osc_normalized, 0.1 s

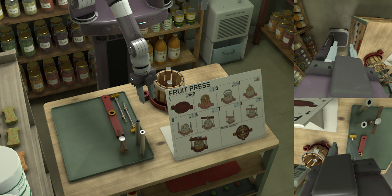R 575 -59 1078, 21 8 -97, 27 -96 -2, 38. L 92 411 1136, 0 -1 -100, 99 -14 0, 36. Base. Camera 1646 -447 2173, -68 25 -69, 34 94 1

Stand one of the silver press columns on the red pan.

[0.088, -0.093, 0.017, -0.006, 0.011, -0.062, 0.20, 0.000, 0.000, 0.000, 0.000, 0.000, 0.000, 0.24, 0.000, 0.000, 0.000]
